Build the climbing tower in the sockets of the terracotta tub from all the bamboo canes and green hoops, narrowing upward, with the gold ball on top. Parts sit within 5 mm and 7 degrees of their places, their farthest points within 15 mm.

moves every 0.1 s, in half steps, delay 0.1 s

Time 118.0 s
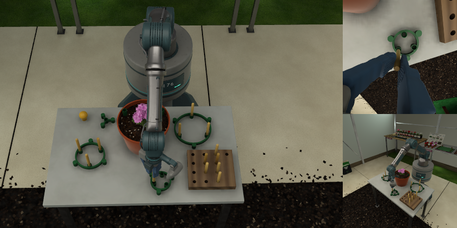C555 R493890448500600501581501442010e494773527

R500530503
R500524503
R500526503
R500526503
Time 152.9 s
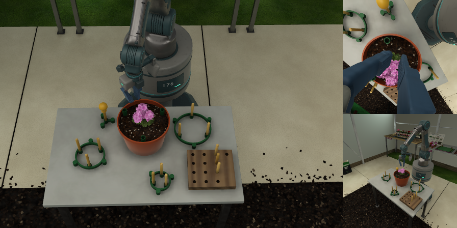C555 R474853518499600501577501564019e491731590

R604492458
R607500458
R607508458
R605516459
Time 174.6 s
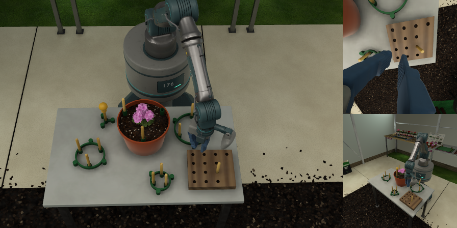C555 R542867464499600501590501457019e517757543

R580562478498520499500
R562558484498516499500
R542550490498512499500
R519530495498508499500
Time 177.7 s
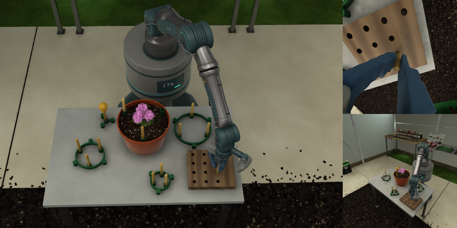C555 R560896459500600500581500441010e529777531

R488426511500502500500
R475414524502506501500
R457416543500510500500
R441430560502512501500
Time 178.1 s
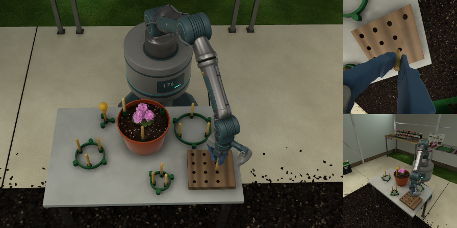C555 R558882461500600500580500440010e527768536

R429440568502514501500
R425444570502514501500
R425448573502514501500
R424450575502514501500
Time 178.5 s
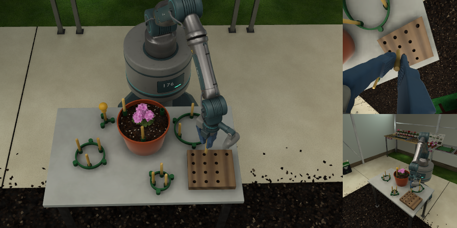C555 R545869474500600499574499433010e518753549

R422454576502514501500
R421454575502514501500
R421454575502514501500
R421456575502514501500
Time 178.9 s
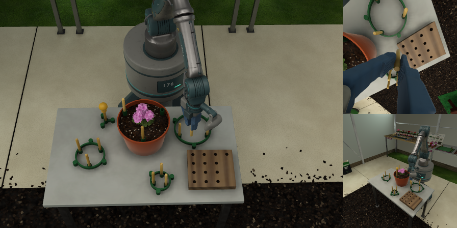C555 R529859488500600499567499426010e508741564

R421458578502514501500
R421460578502514501500
R421468575502512501500
R425482570502512501500
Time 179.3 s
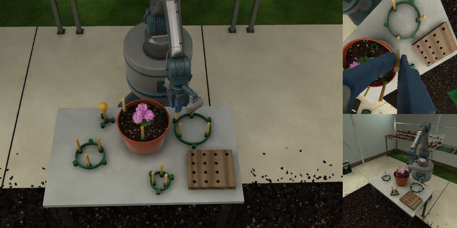C555 R513850504501600499560499420010e501733582

R442506556502510501500
R461526538502508501500
R482526519
R494512508502502501500
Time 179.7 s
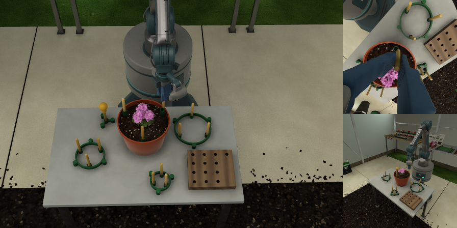C555 R501850515501600500554499416010e497730592

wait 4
R502502501
hold
hold
hold
R500508503
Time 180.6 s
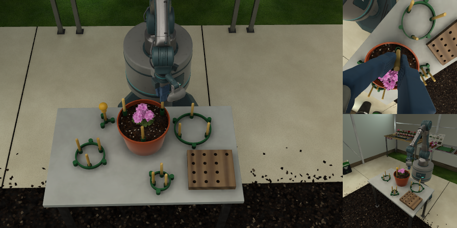C555 R500851516500600501553500415010e497730591

R500518503499500502500
R500532503
R500540503
R500540500
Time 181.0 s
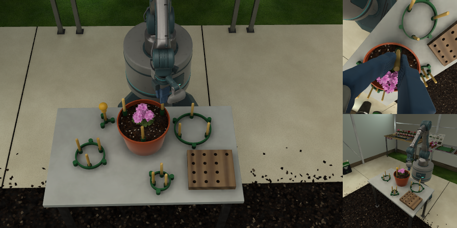C555 R500855516500600500553500415010e497731589

R499534502
R500532503
R500526503
hold
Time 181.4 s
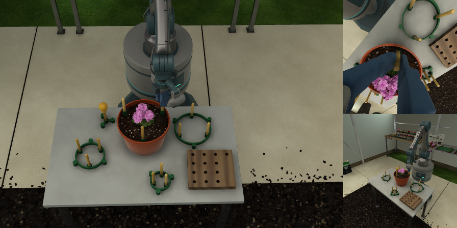C555 R500860516500600500553500415010e497732585

R499512502
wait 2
R500506503
R500502503500500500510
R500502503498500499509
hold
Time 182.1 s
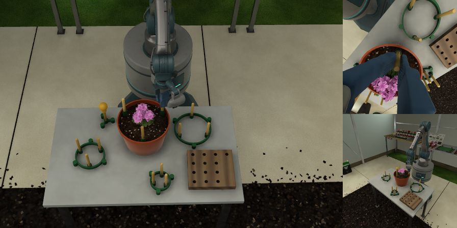C555 R500861516500600500553501415010e497732584

hold
R500498500
R501492498
R503480497
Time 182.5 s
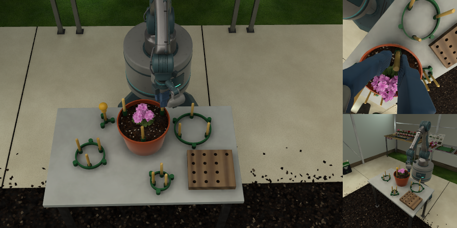C555 R500861516500600500553500415019e497732585

R504456498
R504434501500498500500
R511422506500490500500
R524424509500478500519
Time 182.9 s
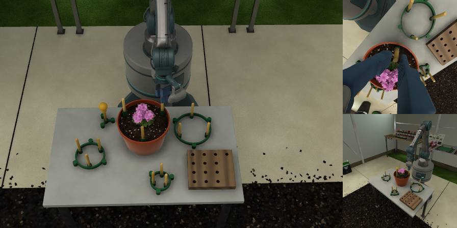C555 R501850515500600500554500416019e497730590

R546448517502468501500
R565480522502464501500
R575512525500460500500
R573528524500460500500
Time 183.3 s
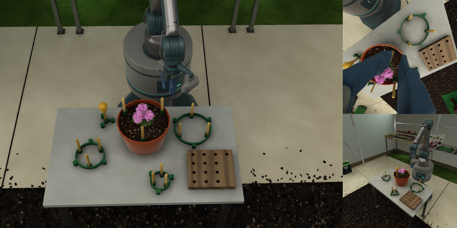C555 R511842518499600500571501430019e498729598

R569542523501460498500
R565552522501460498500
R560558521500460497500
R556558520498460499500
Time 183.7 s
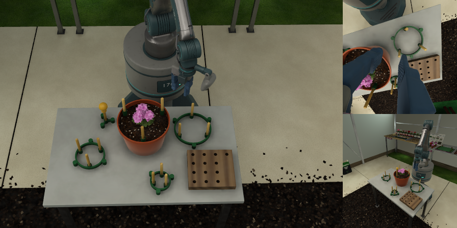C555 R525850523499600500588501453038e501730596

R553562520501462498500
R553564517501462498500
R553564517500460497500
R550564518498460499500
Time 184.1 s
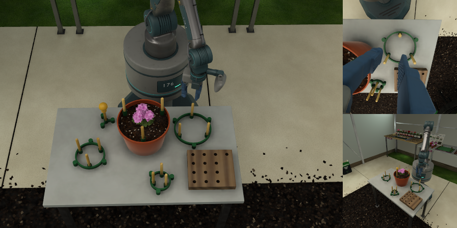C555 R536863526499600500598501479038e507732588

R547566518498460499500
R549568516500460500500
R546568517501460498500
R544568515501462498500
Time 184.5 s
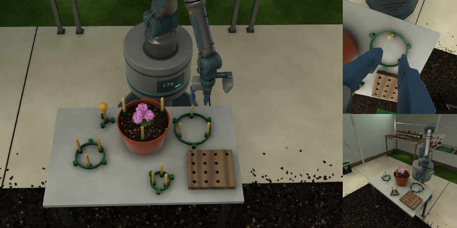C555 R546876529499600500600501507038e515735579

R540570514500462497500
R538572513498462499500
R532572511498462499500
R528570510500464500500
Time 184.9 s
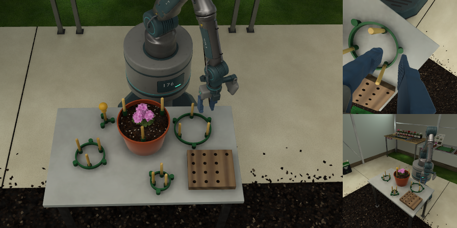C555 R554890532499600500594501534038e526742570

R518560507501470498500
R509548505501476498500
R502526501
R499510502498496499500
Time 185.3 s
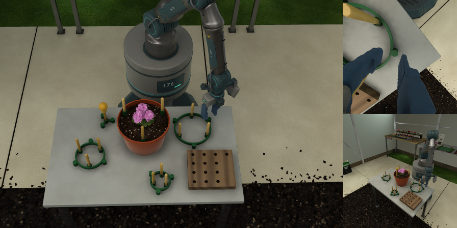C555 R558902533499600500585500553038e535750562

hold
hold
hold
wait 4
R497522500
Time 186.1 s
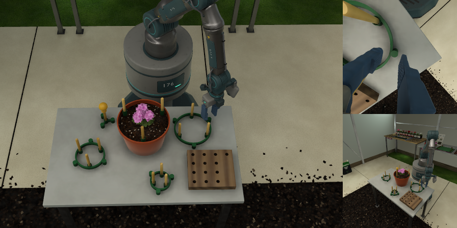C555 R558902533500600500585500553038e535750562

R497542500
R499552502502500501500
R499546502
R493534499
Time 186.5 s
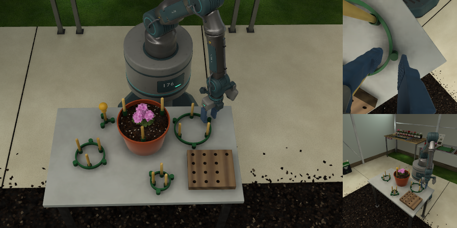C555 R558908533499600500585500553038e538755558

R488520496
R490510497
R496504499
hold
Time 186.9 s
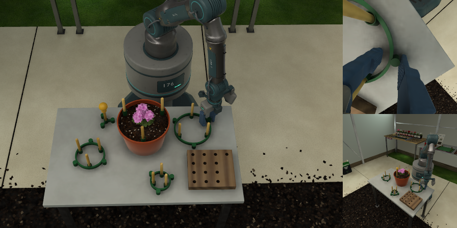C555 R556913533499600500585500553038e540758554

R500500500500500500462
hold
hold
hold
hold
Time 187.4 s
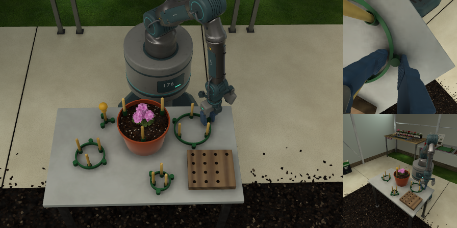C555 R556913533499600501585500553024e540758554

hold
R499498502
R499478502
R500454503
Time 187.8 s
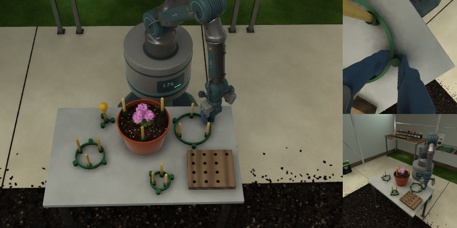C555 R556913533499600501585500553023e540758554

R507426504
R516410505
R526400509
R532400511
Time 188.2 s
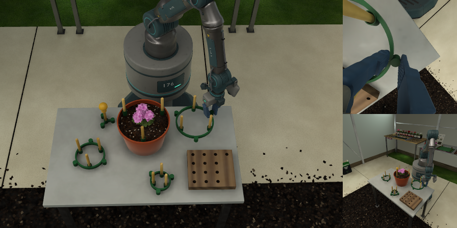C555 R559897533499600500585500553023e534749563

R538400513
R540400512
R534398509
R522398508
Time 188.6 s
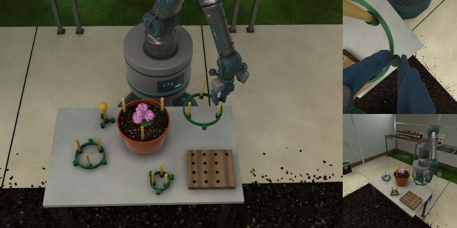C555 R566876536499600500585501553023e527739578

R496400499
R471404492
R441416483
R422430478500500500500
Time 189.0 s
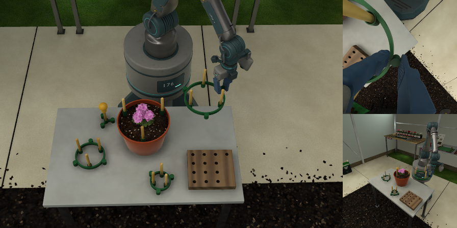C555 R565856535500600500585500553023e517733589

R408446474
R402456472
R399466469
R398472471
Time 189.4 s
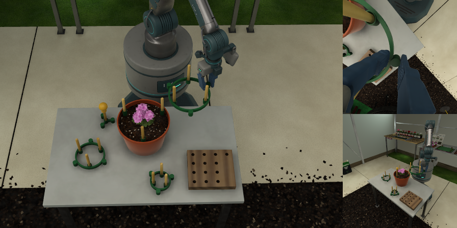C555 R547844529501600501585499553023e506730597

R395476471
R393480470
R393486470
R394492468
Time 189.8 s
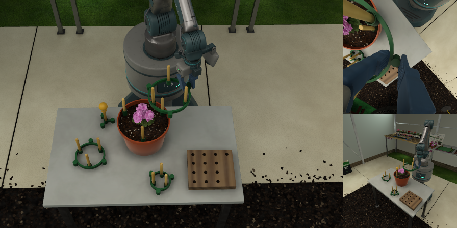C555 R526839523501600501585499553023e500729601

R398504471
R406516473
R430534482
R456542487
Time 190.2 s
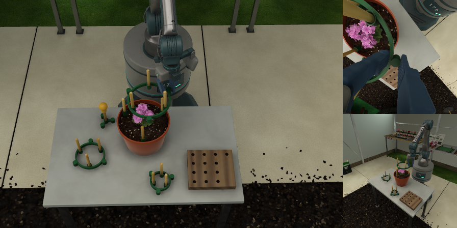C555 R506840517501600501585499553023e498729599

R481532495
hold
R500504503
R500502503
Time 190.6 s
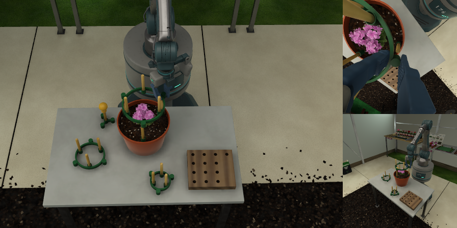C555 R503845516500600501585500553023e497730595

hold
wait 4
R498512509
R493522515499502502500
R493524515
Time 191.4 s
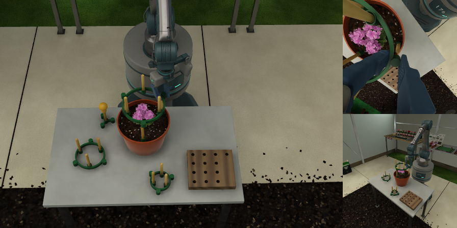C555 R503846516500600501585500553023e497730595

R497520510
R498524506
R500530503
R499532502
